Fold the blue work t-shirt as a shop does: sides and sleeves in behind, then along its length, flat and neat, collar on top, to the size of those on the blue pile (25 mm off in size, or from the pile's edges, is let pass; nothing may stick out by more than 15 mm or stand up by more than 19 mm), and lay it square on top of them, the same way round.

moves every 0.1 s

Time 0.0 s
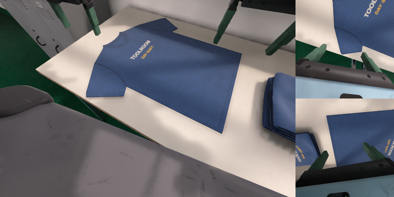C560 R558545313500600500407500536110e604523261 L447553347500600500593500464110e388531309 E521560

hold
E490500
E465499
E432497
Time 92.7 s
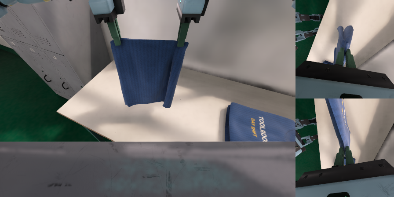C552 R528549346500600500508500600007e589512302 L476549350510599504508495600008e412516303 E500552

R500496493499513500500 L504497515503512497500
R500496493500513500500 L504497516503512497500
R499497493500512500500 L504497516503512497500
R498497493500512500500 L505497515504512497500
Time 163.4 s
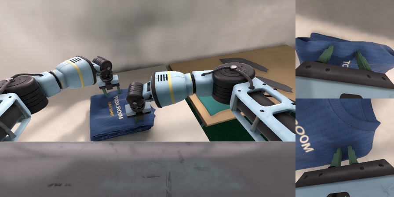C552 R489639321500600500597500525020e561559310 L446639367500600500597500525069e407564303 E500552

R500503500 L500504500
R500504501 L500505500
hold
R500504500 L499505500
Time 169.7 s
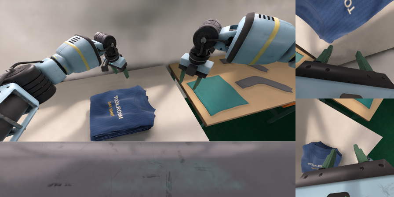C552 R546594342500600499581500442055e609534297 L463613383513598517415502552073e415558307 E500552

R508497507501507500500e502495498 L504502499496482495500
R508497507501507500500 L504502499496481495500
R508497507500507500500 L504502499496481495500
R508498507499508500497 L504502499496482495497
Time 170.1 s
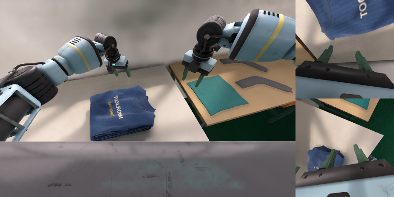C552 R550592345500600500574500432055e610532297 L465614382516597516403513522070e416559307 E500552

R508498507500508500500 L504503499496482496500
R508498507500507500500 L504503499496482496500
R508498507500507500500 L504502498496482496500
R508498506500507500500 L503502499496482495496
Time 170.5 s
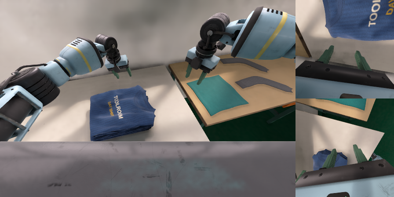C552 R553591348500600499566500424052e610532296 L467615381518597515402519494067e416561307 E500552

R508497507500507500500 L503502499496482495500
R508497507500507500500 L503503499495481496500
R507498507500507500500 L504502499495481496500
R508498507500507500497 L504502499495482496497
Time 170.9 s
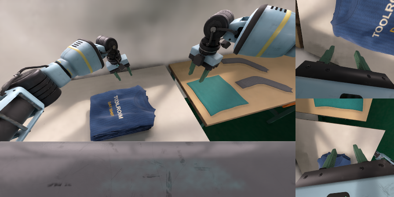C552 R557590351499600499557500418052e611532296 L468616381521597514409525466063e417562307 E500552

R508498507500507500500 L504502499495482496500
R508497507501507500500 L504503499495482496500
R506498507500507500500 L504505499495483496500
R505499507500508500500 L505506500495483496497
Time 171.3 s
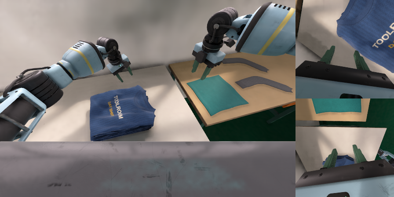C552 R560589354499600500548500412049e611532296 L470617381523596513424526441060e418563307 E500552

R505501507500508500500 L506507501495483496500
R505501507500508500500 L506507501495483496500
R505500506500507500500 L505507500495483497500
R505500506500507499500 L505507500495483497500
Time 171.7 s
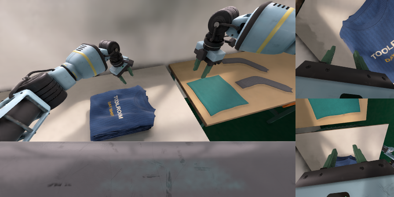C552 R561589357499600500538500408049e610532296 L472620381526596512440525424057e420565307 E500552

R505500506500508499500 L505507500495483496500
R505500507500508500500 L505507500495483496496
R505500507500507500500 L505507501494484497500
R505500506500507500500 L506507501494484497500
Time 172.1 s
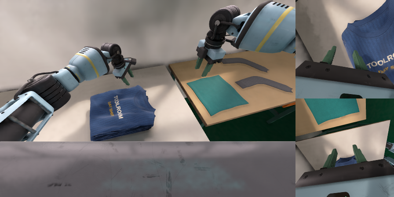C552 R564589360500600500528500404049e609532297 L474623381528595512463522410053e423567307 E500552

R505500506500508500500 L506507500494483497500
R505500506500508500500 L505507500494483497500
R504500507500507500500 L505507501494483496500
R505500507500507500500 L505507501494483496496
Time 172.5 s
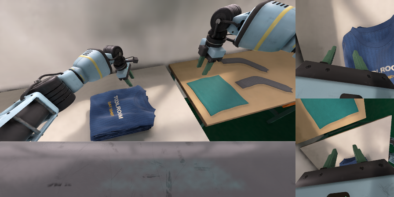C552 R566589363500600499515500401049e608532298 L477626381530595510492513401053e426568307 E500552

R505500506500508500500 L506507500494484497500
R505500506501508500500 L505507500494484497500
R505500507501507500500 L505507500494483497500
R505500506500507500500 L505507500494484497500
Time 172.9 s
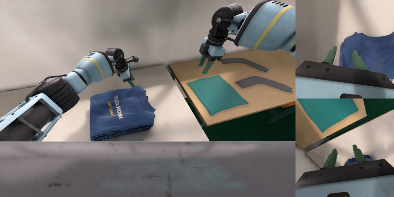C552 R568589366500600500504500400049e607532298 L479629381532594509517504402049e428570306 E500552

R503500504 L504504500496491498500
R501500501500502500500
R499500500
hold
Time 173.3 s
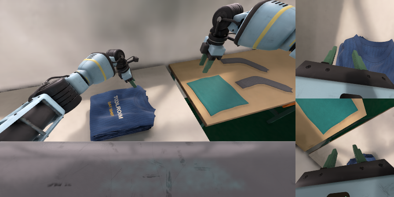C552 R569589366500600500499500400049e606533299 L480630381533594508525500403049e430570306 E500552

hold
hold
L501506500
L502512498500499501500
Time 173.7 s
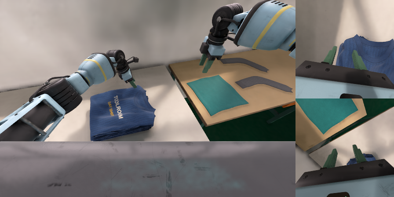C552 R569589367500600500499500400049e606533299 L480632381533594508525500403049e430570306 E500552

L502515497
L502513498
L502510499
L501507499
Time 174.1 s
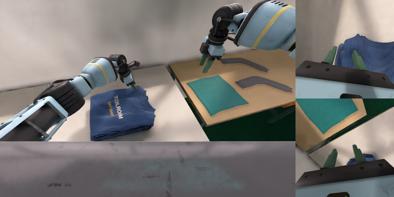C552 R569589366500600500499500400049e606533299 L481637380533594509526500403049e432573306 E500552

L500506499
L499506500500500500493
L500503500
L501501499501500500490
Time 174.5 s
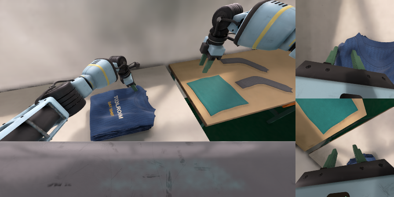C552 R569589367500600500499500400049e606533299 L481638380533594509526500403036e432573306 E500552

hold
L500501499500500500490
L501500499500500500490
L501500499500500500493
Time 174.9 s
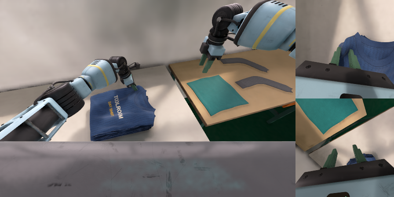C552 R569589367500600500499500400049e606533299 L481639379533594509526500403019e431574305 E500552

L500500499
L500501498500500500492
hold
L501501499500500500496
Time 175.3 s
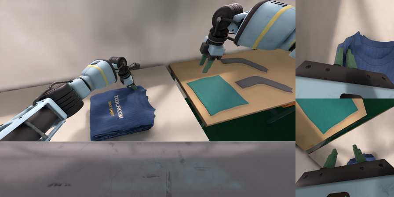C552 R569589367500600500499500400049e606533299 L481639379533594509526500403007e430574305 E500552

L501500498
hold
hold
hold
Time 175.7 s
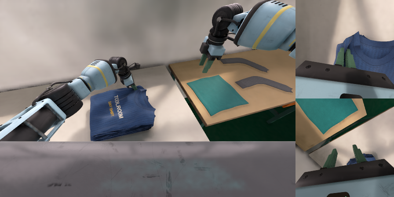C552 R569589367500600500499500400049e606533299 L482639378533594509526500403007e430574305 E500552

L500501499500500500497
hold
L500501500
hold
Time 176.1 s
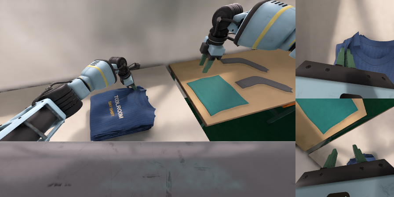C552 R569589367500600500499500400049e606533299 L482639378533594509526501403005e429574305 E500552

hold
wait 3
L499492499501505501500
L497483498502510501500
L496479498503512502500
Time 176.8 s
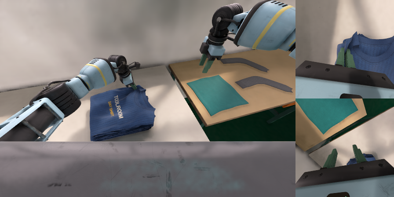C552 R569589366500600500499500400049e606533299 L481635378532594508519502402005e428573305 E500552

L496479499503511502500
L496479499503511502500
L496480498503512502500
L496483498504513503500
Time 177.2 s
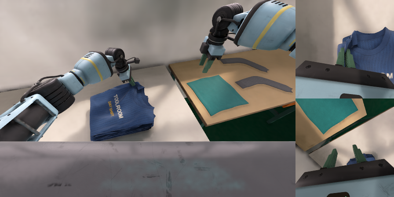C552 R569589367500600500499500400049e606533299 L479626377530595508502507400005e424569306 E500552

L495487498504514503500
L495488498504515503500
L494488498504516503500
L495489498504516503500
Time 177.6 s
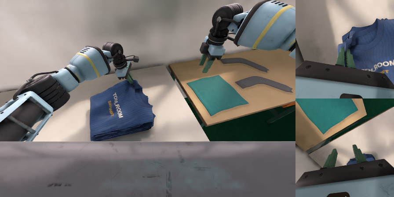C552 R569589367500600500499500400049e606533299 L477621376528596507479513403005e421566306 E500552

L495489498504516503500
L495488498504516503500
L495488498504516503500
L495489498503515503500
